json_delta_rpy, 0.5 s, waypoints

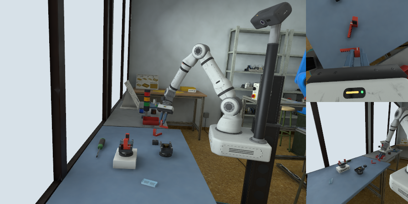R 501 -68 69, 13 49 -86, 97 -22 2, 15. Base. Camera 295 1345 469, 19 -97 -18, -98 -20 6

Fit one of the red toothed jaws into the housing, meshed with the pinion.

{"arm": {"position": {"x": -30.6, "y": 139.8, "z": 51.8}, "rotation": {"roll": -4.7, "pitch": -0.2, "yaw": -31.9}, "grip": 0.00}, "base": {"forward": 0.2, "left": 0.0, "turn_left": 0.0}}
